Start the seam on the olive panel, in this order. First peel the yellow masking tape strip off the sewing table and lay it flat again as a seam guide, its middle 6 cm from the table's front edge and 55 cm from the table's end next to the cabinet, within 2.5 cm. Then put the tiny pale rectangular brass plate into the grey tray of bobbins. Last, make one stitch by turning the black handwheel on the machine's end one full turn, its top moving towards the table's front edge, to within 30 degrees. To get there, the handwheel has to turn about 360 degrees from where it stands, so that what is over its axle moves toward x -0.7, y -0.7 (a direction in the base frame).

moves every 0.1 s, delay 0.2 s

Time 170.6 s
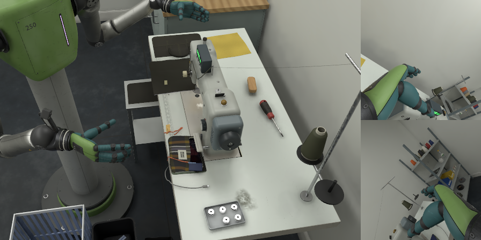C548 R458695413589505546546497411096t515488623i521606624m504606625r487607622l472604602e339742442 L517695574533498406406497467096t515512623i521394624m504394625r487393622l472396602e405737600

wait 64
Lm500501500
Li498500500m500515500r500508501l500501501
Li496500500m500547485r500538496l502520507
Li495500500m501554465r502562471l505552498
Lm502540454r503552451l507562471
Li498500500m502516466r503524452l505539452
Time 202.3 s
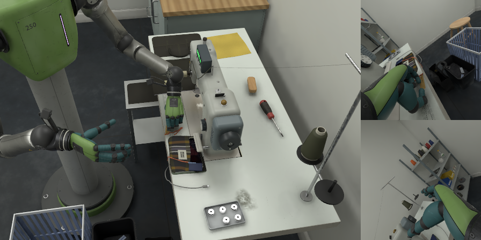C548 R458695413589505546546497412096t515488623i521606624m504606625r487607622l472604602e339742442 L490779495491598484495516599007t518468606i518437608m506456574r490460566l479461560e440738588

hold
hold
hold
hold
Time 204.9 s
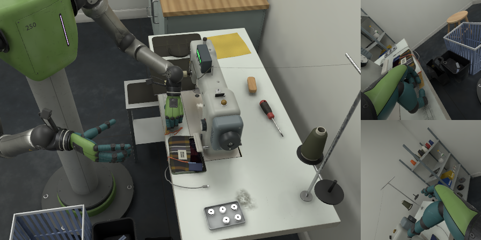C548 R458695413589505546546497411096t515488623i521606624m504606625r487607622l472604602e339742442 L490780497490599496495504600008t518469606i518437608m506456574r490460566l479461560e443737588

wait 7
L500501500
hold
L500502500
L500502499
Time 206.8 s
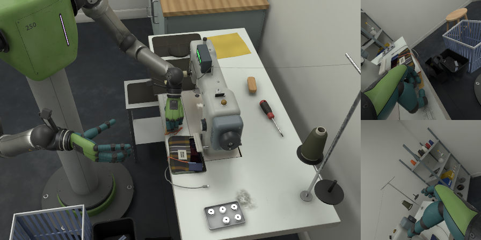C548 R458695413589505546546497411096t515488623i521606624m504606625r487607622l472604602e339742442 L490781496490599498495502600008t518469606i518437607m506456574r490460566l479461560e443737587

Li499499501
L500502498t499500501
hold
hold
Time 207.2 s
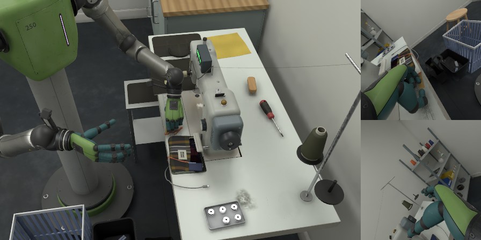C548 R458695413589505546546497411096t515488623i521606624m504606625r487607622l472604602e339742442 L490781496490600498495502600008t518469606i518437608m506456574r490460566l479461560e444738586

hold
Lt500500501
hold
hold
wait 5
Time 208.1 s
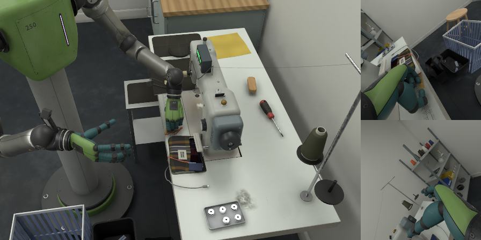C548 R458695413589505546546497411096t515488623i521606624m504606625r487607622l472604602e339742442 L490781495490600498495502600008t517469606i518436608m506456574r490460566l479461560e444738586

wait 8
Li499499500
hold
hold
Lt501500500
hold
hold
hold
hold
Lt500501501
Li500499501
hold
hold
hold
Li499500501
hold
L500502500
hold
Lt499501501
hold
hold
L500501500
hold
L501501499
L501501498
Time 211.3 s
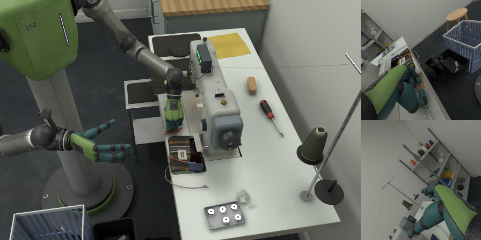C548 R458695413589505546546497411096t515488623i521606624m504606625r487607622l472604602e339742442 L490781495490600498495502600008t517469607i518437608m506456574r490460566l479461560e444738586

L500502498
L500502498
L500501498t500499500
L500501497
hold
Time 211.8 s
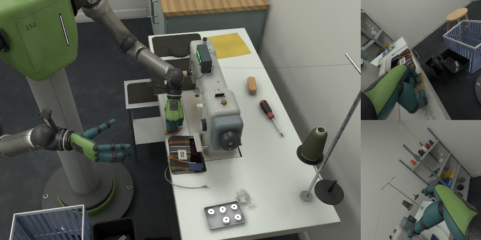C548 R458695413589505546546497412096t515488623i521606624m504606625r487607622l472604602e339742442 L490780495490600498495502600009t517470607i518437608m506456574r490460566l479461560e444738585

Lt500498499i500500499
Lt500497499
hold
Lt500496499
hold
Lt500495498
hold
hold
Lt500494498
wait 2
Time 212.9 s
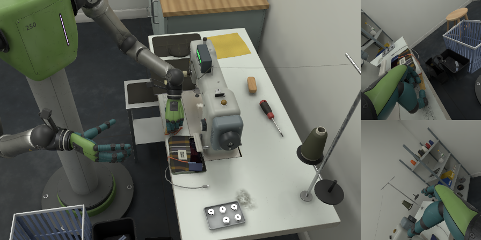C548 R458695413589505546546497411096t515488623i521606624m504606625r487607622l472604602e339742442 L490781495490600498495502600010t517471607i518437608m506456574r490460566l479461560e444738585

Lt500493497
hold
hold
Lt500493498
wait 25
L500500497496500500500
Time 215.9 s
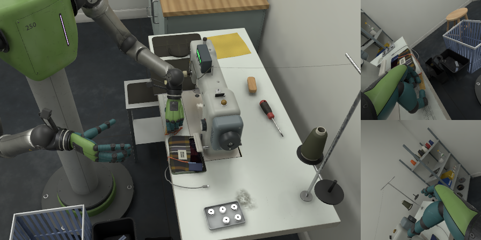C548 R458695413589505546546497411096t515488623i521606624m504606625r487607622l472604602e339742442 L490781495490600498495502600010t517471607i518437608m506456574r490460566l479461560e444738585

L500499498492500499500
L499498499490500499500t500492497
L500498499491500500500
L500498498494500500500
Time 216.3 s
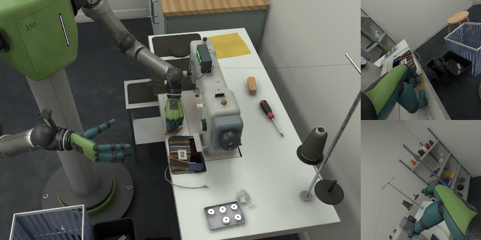C548 R458695413589505546546497412096t515488623i521606624m504606625r487607622l472604602e339742442 L490780494491599491495509599010t517471607i518437608m506456574r490460566l479461560e443738586

L500498497
L500497497
hold
L500497498
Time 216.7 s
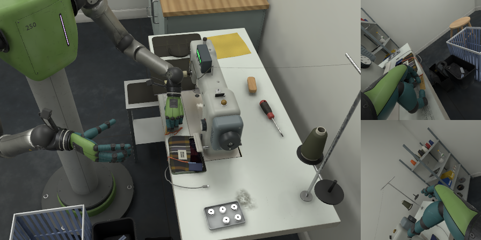C548 R458695413589505546546497412096t515488623i521606624m504606625r487607622l472604602e339742442 L490780494491598484495515599009t517471607i518437608m506456574r490460566l479461560e440738588

L500497498500500500500t501493497
L500498500504500500500
L500499501507500500500t501494498
L500501501509500501500
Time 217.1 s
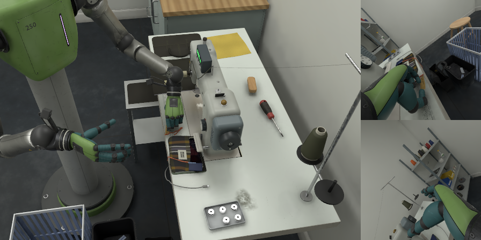C548 R458695413589505546546497411096t515488623i521606624m504606625r487607622l472604602e339742442 L490779495491598485495515599008t517469606i518437608m506456574r490460566l479461560e440738588

L500503502509500501500t500502501
L500503502t500505502
L500503501502500500500
hold
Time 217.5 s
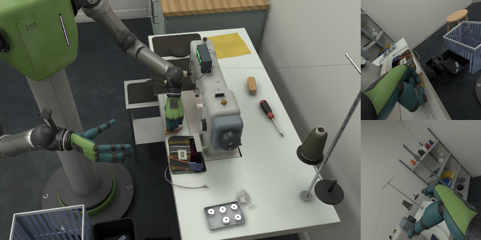C548 R458695413589505546546497411096t515488623i521606624m504606625r487607622l472604602e339742442 L490780496490599497495502600004t518465605i518437608m506456574r490460566l479461560e444737587

hold
L500500500
hold
hold
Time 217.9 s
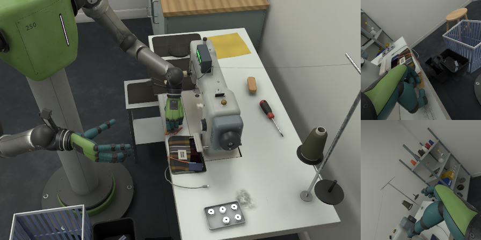C548 R458695413589505546546497411096t515488623i521606624m504606625r487607622l472604602e339742442 L490780496490600498495502600008t518469607i518437608m506456574r490460566l479461560e444737587

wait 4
L500501500
hold
L500502499
hold
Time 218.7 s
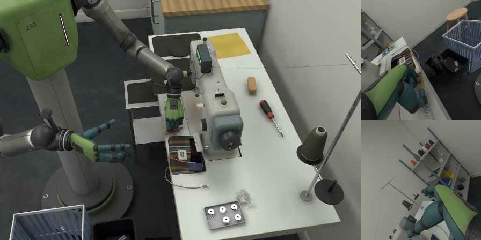C548 R458695413589505546546497411096t515488623i521606624m504606625r487607622l472604602e339742442 L490780496490600498495502600008t518469607i518437608m506456574r490460566l479461560e444737587

L500502499
L500502498
Lt499501500
L500502498
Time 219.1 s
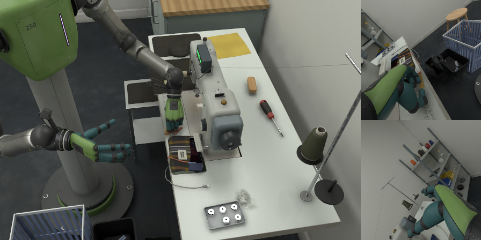C548 R458695413589505546546497411096t515488623i521606624m504606625r487607622l472604602e339742442 L490781496491600498495502600007t518469606i518437607m506456574r490460566l479461560e444737586

Li500500501
L499501498
L499502498
L499502498
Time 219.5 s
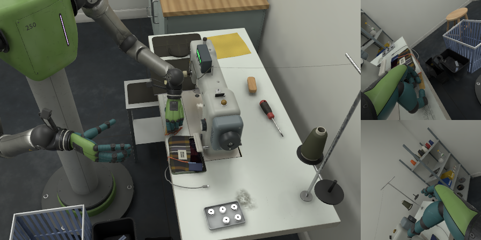C548 R458695413589505546546497411096t515488623i521606624m504606625r487607622l472604602e339742442 L490781495491600498495502600008t518470606i518437607m506456574r490460566l479461560e444737586

L500502497t500499501
hold
L499502496t499498500
L499502496
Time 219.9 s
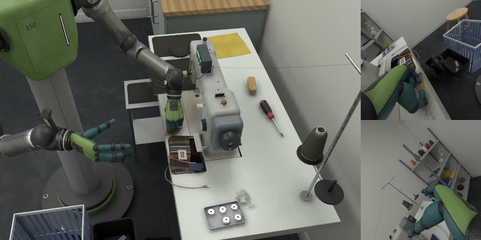C548 R458695413589505546546497412096t515488623i521606624m504606625r487607622l472604602e339742442 L490781495491600498495502600009t518471607i518437608m506456574r490460566l479461560e445737585

Lt499496499
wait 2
Lt499495498
Lt499494498
hold
Lt499493498
L499502497499502500500i500500499
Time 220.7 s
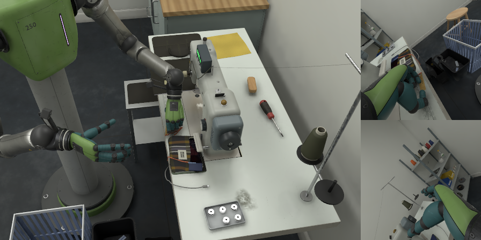C548 R458695413589505546546497411096t515488623i521606624m504606625r487607622l472604602e339742442 L490780494491600498495501600010t518472607i518437608m506456574r490460566l479461560e445737585

L499502497499506499500t499492497
L499502497500507497500
L499502496500504494500t500491497
L499501496500501493500
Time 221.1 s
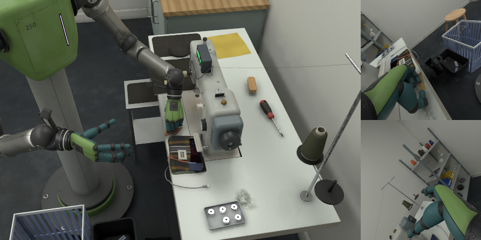C548 R458695413589505546546497411096t515488623i521606624m504606625r487607622l472604602e339742442 L490780494491600498498502600010t517472607i518437608m506456574r490460566l479461560e445737585

L498501496500500492500t500495498i500502500
L498501497499500492500t500493497i500504498m501500497r500500498l500500498
L498501497499501493500t501491496i501507497r500500497
L499501496500500493500t501492497i501505498m500500497r500500497l501500497
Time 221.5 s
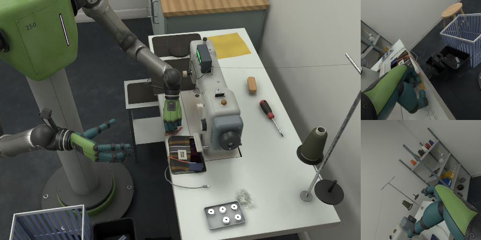C548 R458695413589505546546497412096t515488623i521606624m504606625r487607622l472604602e339742442 L490780494502600499501501600010t518472607i518437607m506456574r490460566l479461560e444737587

L499501496500499493500t500498499i499496502m500500502r500500502l500500501
L498501496499497495500t499497500r500500502
L499501496499493497500t499497499r500500502
L500502496500490499500t499496498r500500501l500500501
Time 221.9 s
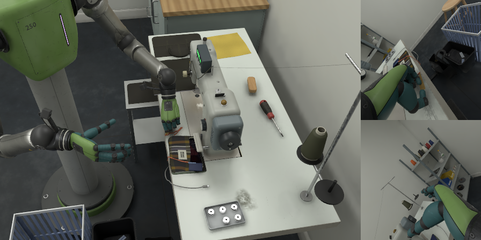C548 R458695413589505546546497412096t515488623i521606624m504606625r487607622l472604602e339742442 L490780494512599499501501600007t518471607i519442606m506457572r490460564l479461557e441737589

L500503496500488500500
L500503496500489500500
L500502496500490500500t499495497
L501502496499492500500
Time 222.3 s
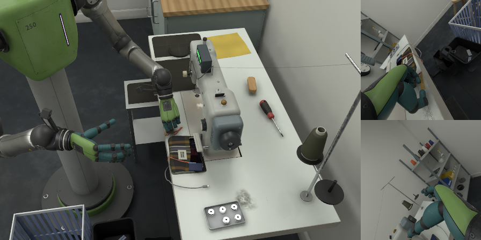C548 R458695413589505546546497411096t515488623i521606624m504606625r487607622l472604602e339742442 L491780494515599501487501599010t518471607i518437608m507456574r490460566l479461559e436739588

L500502496499496500500
Lt500494497
hold
Lt501493497
